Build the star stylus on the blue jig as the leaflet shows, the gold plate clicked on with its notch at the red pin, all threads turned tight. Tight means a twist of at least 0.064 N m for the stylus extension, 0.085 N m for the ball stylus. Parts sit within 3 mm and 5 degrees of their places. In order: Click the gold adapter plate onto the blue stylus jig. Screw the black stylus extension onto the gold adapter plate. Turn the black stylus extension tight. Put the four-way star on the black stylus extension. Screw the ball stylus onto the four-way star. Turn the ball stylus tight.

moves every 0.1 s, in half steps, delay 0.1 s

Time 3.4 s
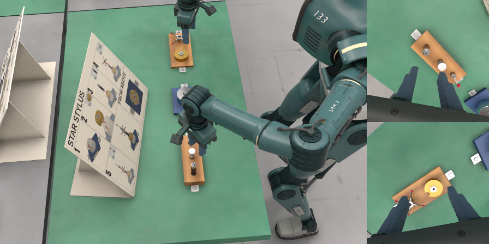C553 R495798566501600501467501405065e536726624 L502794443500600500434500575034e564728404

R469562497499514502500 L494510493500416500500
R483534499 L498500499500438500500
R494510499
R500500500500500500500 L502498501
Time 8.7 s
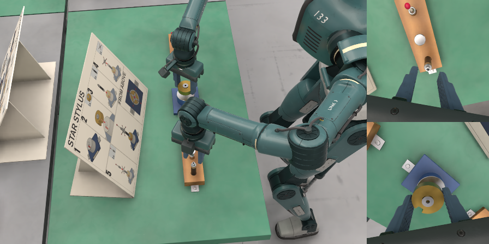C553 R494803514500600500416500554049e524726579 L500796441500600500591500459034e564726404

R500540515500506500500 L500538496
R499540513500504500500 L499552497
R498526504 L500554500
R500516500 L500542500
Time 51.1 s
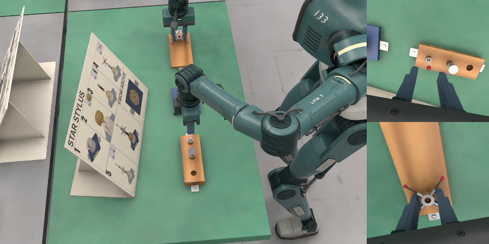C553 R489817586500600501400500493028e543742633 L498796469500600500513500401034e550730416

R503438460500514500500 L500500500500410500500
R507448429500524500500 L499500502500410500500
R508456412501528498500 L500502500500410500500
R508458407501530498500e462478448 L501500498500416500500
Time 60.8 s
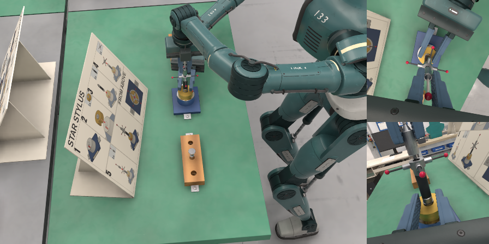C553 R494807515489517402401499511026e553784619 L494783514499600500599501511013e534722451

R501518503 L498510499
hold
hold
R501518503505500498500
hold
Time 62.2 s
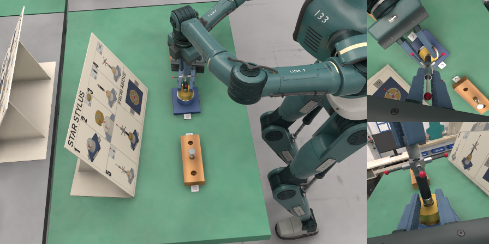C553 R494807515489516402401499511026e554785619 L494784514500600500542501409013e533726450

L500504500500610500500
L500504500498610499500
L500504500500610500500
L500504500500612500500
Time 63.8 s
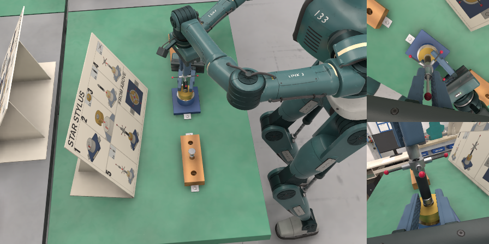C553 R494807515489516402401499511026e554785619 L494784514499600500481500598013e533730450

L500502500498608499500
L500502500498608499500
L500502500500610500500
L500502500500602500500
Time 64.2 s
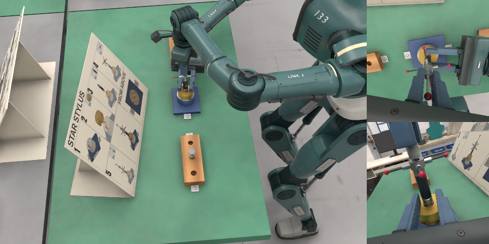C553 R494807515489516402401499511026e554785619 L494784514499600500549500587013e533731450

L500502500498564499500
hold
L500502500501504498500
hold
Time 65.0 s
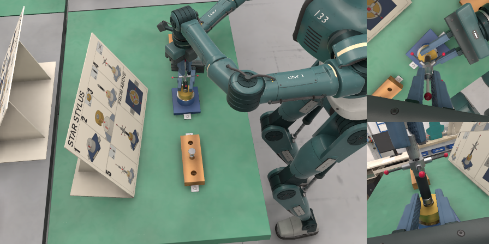C553 R494807515489516402401499511026e554785619 L494784514499600500579500561018e533732450

hold
L497502501500492500500
L497502501500452500500
L498500499500412500500
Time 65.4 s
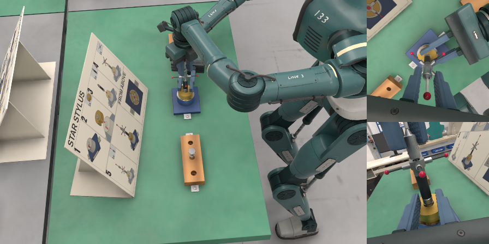C553 R494807515489516402401499511026e554785619 L494785514499600500574500567022e533732450

L498500499501392498500
L498500499501390498500
L497502501500388500500e501488503
L497502501500388500500
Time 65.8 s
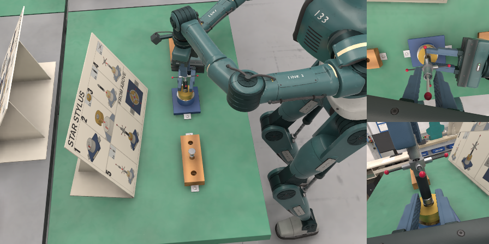C553 R494807515489516402401499511026e553785619 L494784514499600500494500600022e533730450

L500500500501388498500
L498500499501388498500
L498502499500388500500
L500502500500390500500
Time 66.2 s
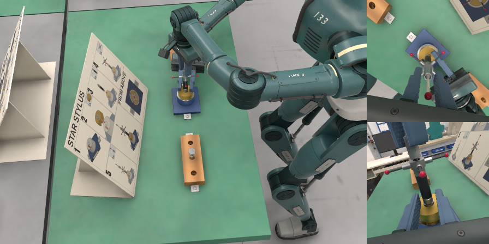C553 R494807515489516402401499511026e553785619 L494784514500600500429500570022e533729450

L500500500500388500500
L498502499500388500500
L497502501500388500500
L498502499500388500500
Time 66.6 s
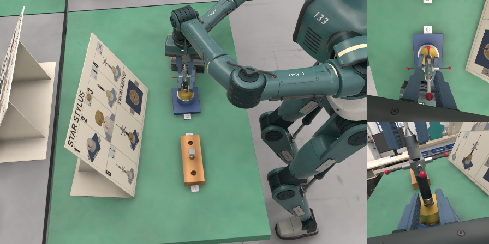C553 R494807515489516402401499511026e553785619 L494785514500600500400500494022e533728451

L498500499500388500500
L498500499500390500500
L498500499500390500500
L498502499500388500500
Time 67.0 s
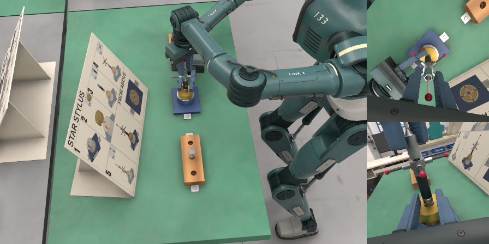C553 R494807515489516402401499511026e553785619 L494784514500600500437499422022e533727451

L498502499500388500500
L499502502502390501500
L499502502502390501500
L498500499501388498500
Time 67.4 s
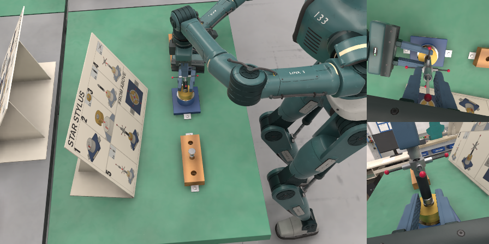C553 R494807515489516402401499511026e553785619 L494784515499600500516500401022e533726451

L498500499501388498500
L498502499500388500500
L498502499500390500500e502482501
L498500499500396500500
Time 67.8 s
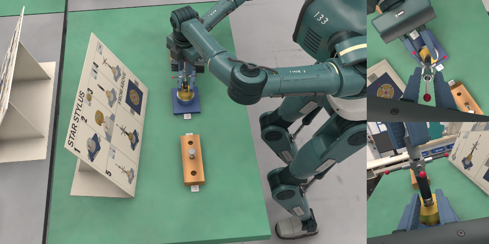C553 R494807515489516402401499511026e553785619 L494784514499600500584501446022e534724451

L500500500499434497500
hold
L498502499500498500500
L498502499500500500489
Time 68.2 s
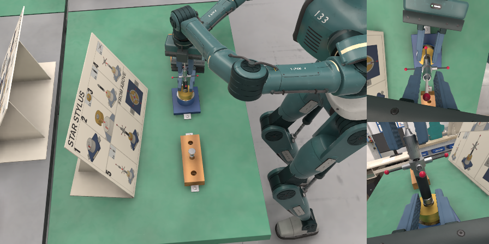C553 R494807515489516402401499511026e553785619 L494784514500600500598500483022e534723451

L498502499500500500500
hold
L500502500500500500496
L500502500500508500500
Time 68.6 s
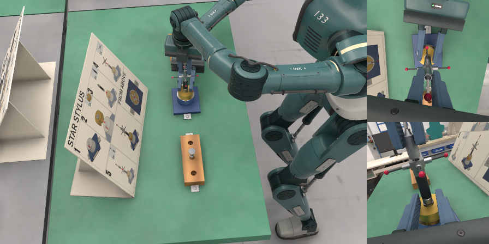C553 R494807515489516402401499511026e553785619 L494784514500600500599500483013e534723451

L500502500500546500500
L500502500500586500500
L500502500500606500500
L500502500500610500500
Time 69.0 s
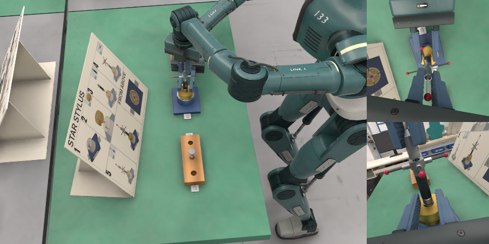C553 R494807515489516402401499511026e553785619 L494784514499600500582501443013e533724451

L500502500500610500500
L500502500500610500500
L500502500500610500500
L500502500500610500500
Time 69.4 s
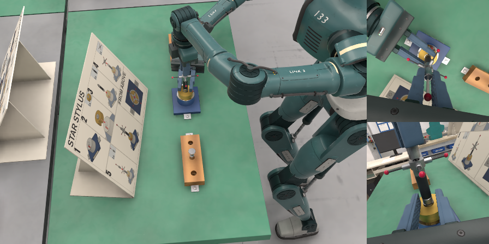C553 R494807515489516402401499511026e553785619 L494784514499600500515500401013e533726450

L500502500500610500500
L500502500500610500500
L500502500500608500500
L500502500500608500500
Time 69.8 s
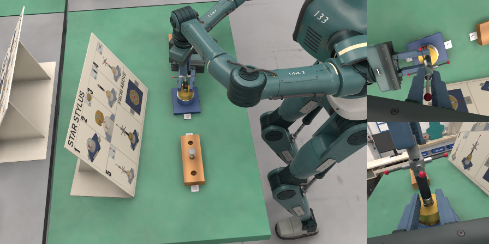C553 R494807515489516402401499511026e553785619 L494784514499600500437500422013e533728450

L500502500500610500500
L500502500500610500500
L500502500500610500500
L500502500498610499500
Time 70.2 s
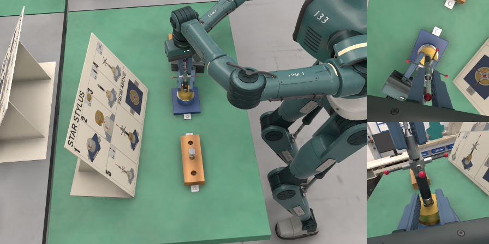C553 R494807515489516402401499511026e553785619 L494785514499600500400499493013e533729450

L500502500498608499500
L500502500500608500500
L500502500500610500500
L500502500500610500500
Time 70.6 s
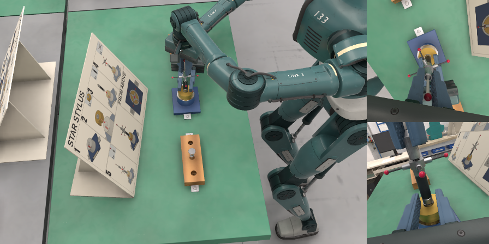C553 R494807515489516402401499511026e553785619 L494785514499600500426499568013e533730450

L500502500500610500500e500494500
L500502500500610500500
L500502500498608499500
L500502500498608499500
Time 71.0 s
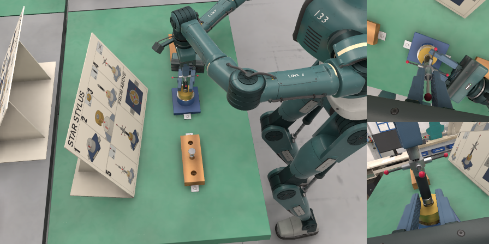C553 R494807515489516402401499511026e554785619 L494785514499600500499500600013e533730450

L500502500500610500500
L500502500500602500510
L500502500500564500509
L500502500500524500500
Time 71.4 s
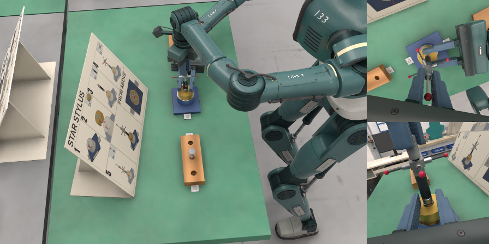C553 R494807515489516402401499511026e554785619 L494785514500600500568500573017e533731450

hold
hold
hold
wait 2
L496502500
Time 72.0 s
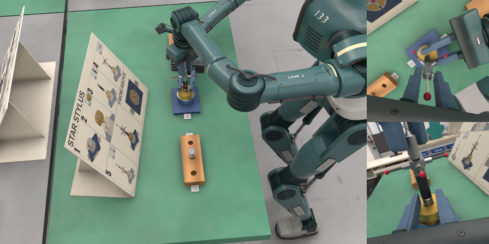C553 R494807515489516402401499511026e554785619 L494785514499600500571500570022e533731450

hold
hold
hold
L498500499500454500500
L498500499500408500500
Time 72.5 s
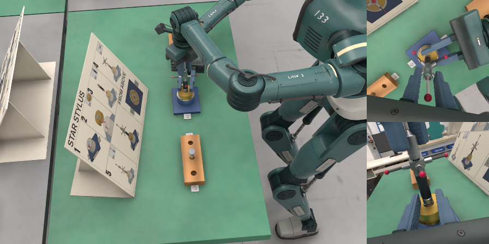C553 R494807515489516402401499511026e554785619 L494785514499600500568500573022e533731450

L498502499501390498500
L499502502501388498500
L499502502501388498500
L498500499500388500500
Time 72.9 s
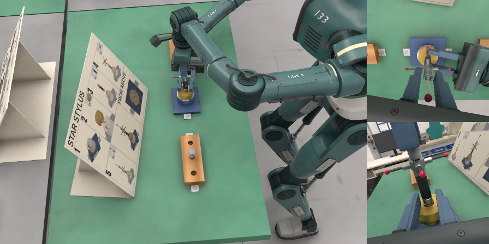C553 R494807515489516402401499511026e554785619 L494785514500600500493500600022e533731450

L498500499500388500500
L498502499500388500500
L498502499501390498500
L498502499501390498500
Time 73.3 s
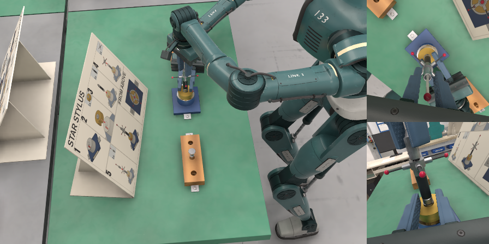C553 R494807515489516402401499511026e554785619 L494785514499600500421500562022e533730450

L498502499500388500500e502486501
L500502500500388500500
L499500502500388500500
L498500499500388500500
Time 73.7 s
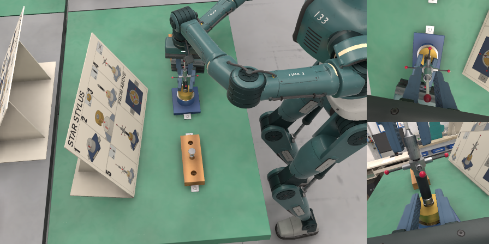C553 R494807515489516402401499511026e553785619 L494785514500600500401500483022e533728451

L498500499500388500500
L498500499500388500500
L497502501500388500500
L497502501500390500500
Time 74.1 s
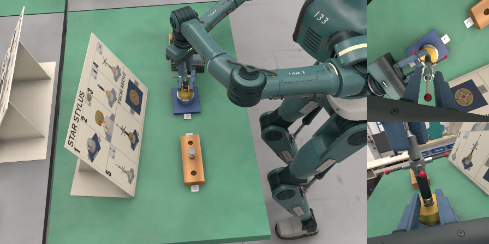C553 R494807515489516402401499511026e553785619 L494785514500600500447500415022e533727451

L498502499500388500500
L498500499500388500500
L498502499500388500500
L500502500500388500500
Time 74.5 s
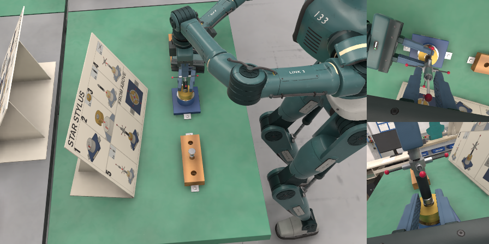C553 R494807515489516402401499511026e553785619 L494785514499600500537500407022e533726451

L500502500501388498500
L498500499501388498500
L498500499500390500500
L498500499500396500500
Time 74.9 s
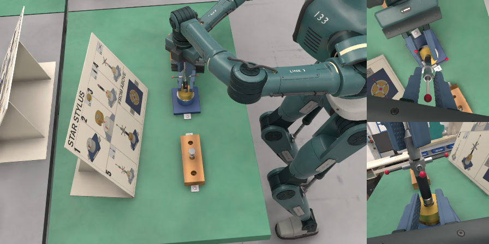C553 R494807515489516402401499511026e553785619 L494785514500600500590500456022e533724451

L498502499500434500500
L498502499500476500500
hold
L497500501500500500489
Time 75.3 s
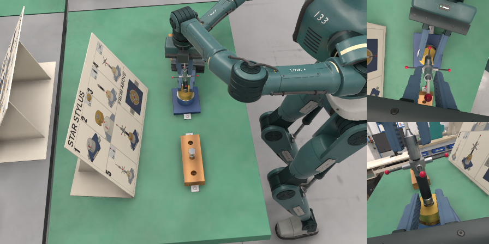C553 R494807515489516402401499511026e553785619 L494785514500600500600500494022e534724451

hold
hold
L498502499
L498502499500508500500
